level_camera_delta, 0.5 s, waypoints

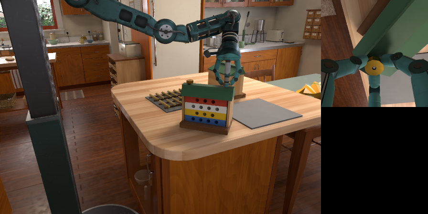R 258 256 898, 0 100 0, 27 0 96, 24, tips 0 -20 152, 17 10 152, -18 10 152. Base. Camera 1377, -1 37 93, 100 3 0

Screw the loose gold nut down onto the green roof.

R501499500501429500507t500497500i503502500m497502499 B500500500
